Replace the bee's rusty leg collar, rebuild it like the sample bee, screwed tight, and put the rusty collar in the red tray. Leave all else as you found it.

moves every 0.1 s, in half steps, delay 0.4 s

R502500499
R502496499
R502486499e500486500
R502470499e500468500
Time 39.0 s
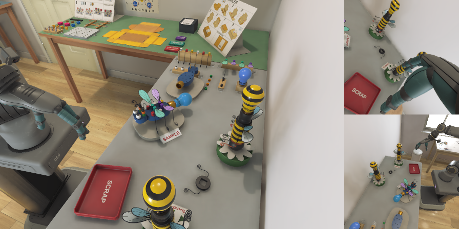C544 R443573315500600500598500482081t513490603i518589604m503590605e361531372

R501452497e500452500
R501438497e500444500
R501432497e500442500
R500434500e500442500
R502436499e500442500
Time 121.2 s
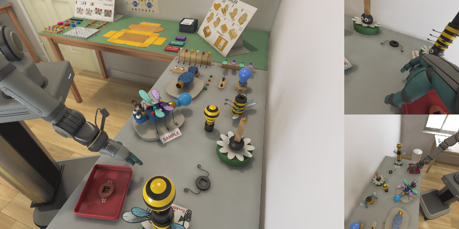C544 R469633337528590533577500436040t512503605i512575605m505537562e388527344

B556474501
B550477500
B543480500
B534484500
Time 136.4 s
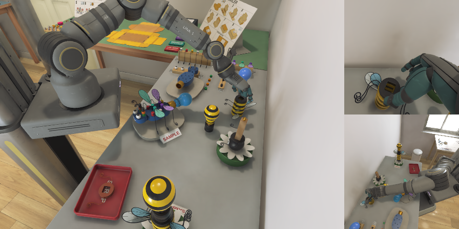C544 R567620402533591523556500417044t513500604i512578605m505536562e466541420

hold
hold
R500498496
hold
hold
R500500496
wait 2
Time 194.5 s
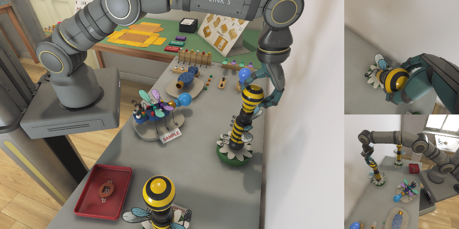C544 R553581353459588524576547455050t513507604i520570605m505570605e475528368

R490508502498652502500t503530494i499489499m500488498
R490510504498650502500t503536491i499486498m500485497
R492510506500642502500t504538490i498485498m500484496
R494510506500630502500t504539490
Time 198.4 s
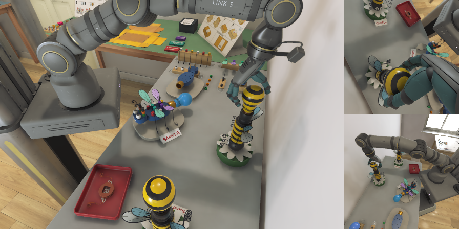C544 R552583353547588500412547500068t512498604i520578605m505578605e478532376

R502488496500452500500
R502486494500418500500
R502488492500392500500
R504494492500378500500
R506496492500372498500
R508498494500370498500
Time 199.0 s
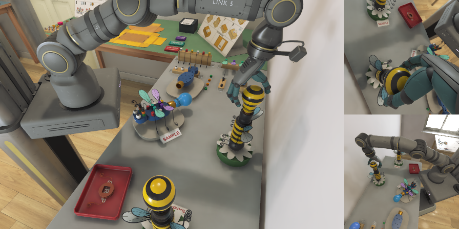C544 R553582353547588504412547493067t513499604i520579605m505578605e478532375

R508498494500370498500
R508500496500372500500
R508500498500376500500
R506500500500396500500
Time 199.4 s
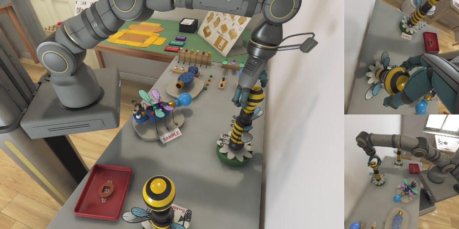C544 R553581353538588527428547449067t513499604i520579605m505578605e476529375

R504498498498432500500
hold
hold
hold
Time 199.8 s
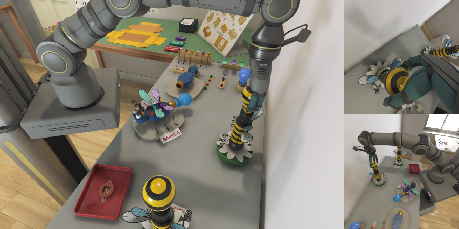C544 R553581352507588547486547413067t513499604i520579605m505578605e475526374

hold
R500500498t500505500i500498500m500497500
R498500496t500507500i500492500m500492500
Rt500507500i500489500m500489500
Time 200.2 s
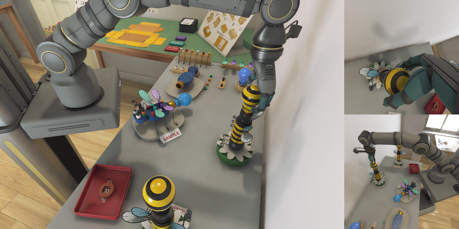C544 R553581352493588546512547412067t513499604i520579605m505578605e474526373

Rt500507500i500495500m500495500
Rt500502500i499500500m500500501
R500500500502502500500t500515500i499494500m500495500
R500506498502512500500t501528496i499487499m500487497
R498510498500526500500t503537491i499481497m500482495
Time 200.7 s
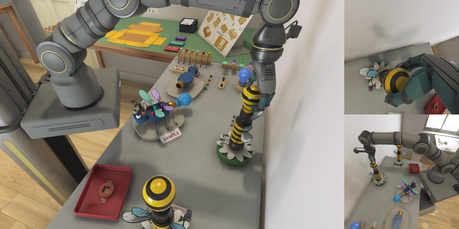C544 R553581352493588546512547412054t513505604i520572605m505572605e474526373

R496512498500552500500
R494510498500572500500t504538490i498482497m499483496
R494510500500570502500t507538490
R494510500500560502500t510535492i497486498m498484497
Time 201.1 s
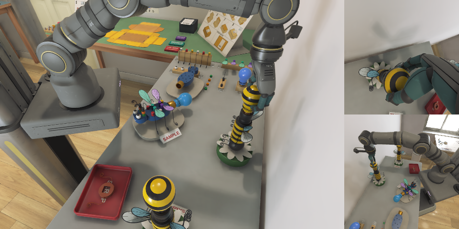C544 R553581352494588547511547412051t513507604i520571605m505570605e474526373

R494510502500560502500t513530495i498489499m499487498
R496510502500566502500t515524498i498493500m499490499
R496510502500556502500t516519499i498495500m499493499
Rt515515500i497496500m498495500
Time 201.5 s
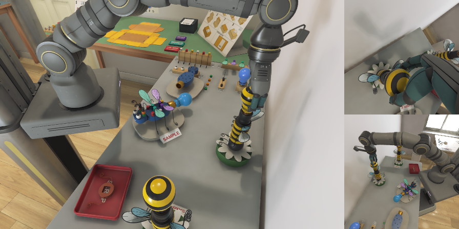C544 R553581352509588547484547413049t505507604i521568605m506570605e474526374

R500508500t512514500i497497500
Rt511521498i498493499m499495499
Rt510532494i498488498m500491497
Rt510540490i498483497m500487496
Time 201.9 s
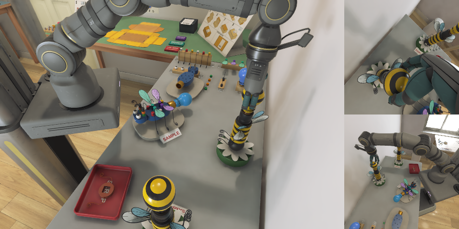C544 R553581352525588541456548424050t508506604i521569606m506569605e475526375

Rt505520498i499492499m500494499
Rt499499500i500500501m500501501
Rt498498500i500501500m500502501
Rt499498500i500502500m500503500
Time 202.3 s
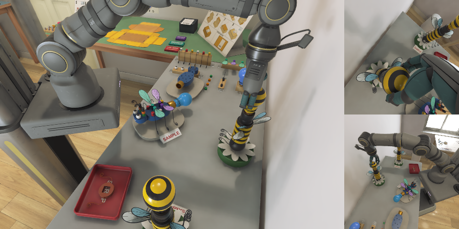C544 R553582352526588540454548425049t512506604i520569605m504566605e475526375

Rt500499500i500503500m500503500
Rt500499500i500503500m500503500
Rt501493500i500509500m500510500
Rt501489500i500512500m501514500
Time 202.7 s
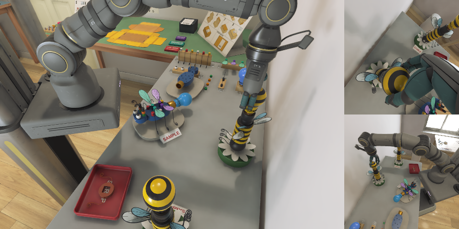C544 R553582352526588540453548426053t512503604i520570606m504567605e475526375

Rt501492500
Rt501499501
hold
hold
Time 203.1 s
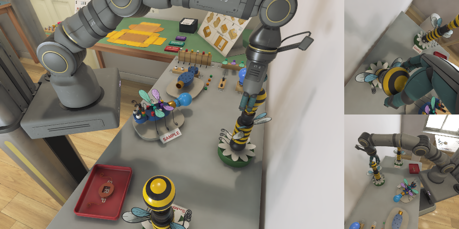C544 R553582352526588540452547426066t512498604i520577606m504576605e475527375

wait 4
R500494500
R500486500500496500500
R500466498500488500500
R500444498500478500500
R494428500498470498500
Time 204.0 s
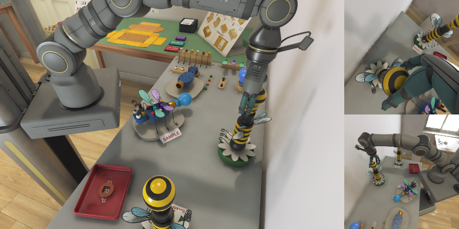C544 R553582352526588540452547426077t513494605i520584606m505584605e475527375

R486424503498464494500
R478426505496462490500
R472432505495462486500
R472444505495466486500
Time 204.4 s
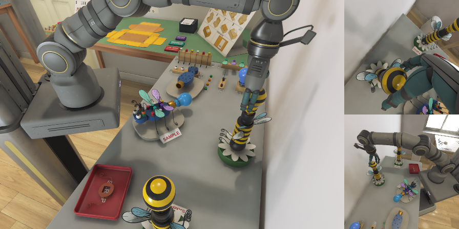C544 R553578352524588541456547423077t513494605i520584606m505584605e475526375

R476458503498472490500
R484472503498482494500
hold
hold
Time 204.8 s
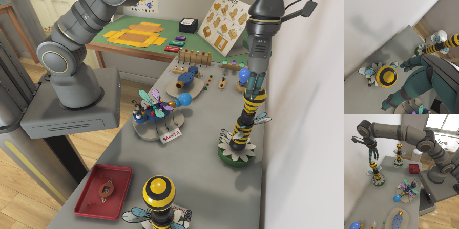C544 R550566352519588543474547416077t513494605i520584606m505584605e469519376

hold
hold
hold
hold
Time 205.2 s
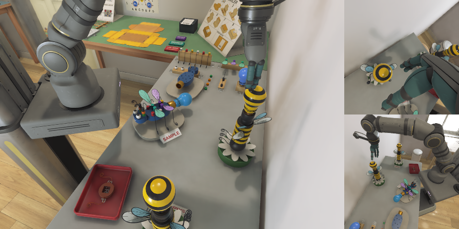C544 R547561353518588544487547412077t513494605i520584606m505584605e464513377

hold
hold
hold
hold
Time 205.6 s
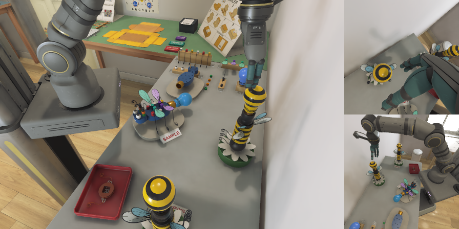C544 R546561353518588544488547412077t513494605i520584606m505584605e463513377

hold
hold
hold
hold
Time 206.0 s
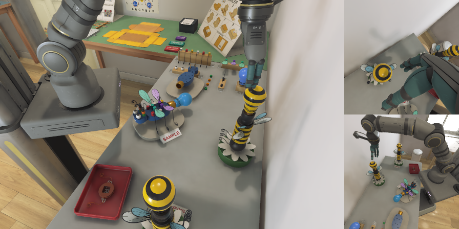C544 R546561353518588544488547412077t513494605i520584606m505584605e463513377

done
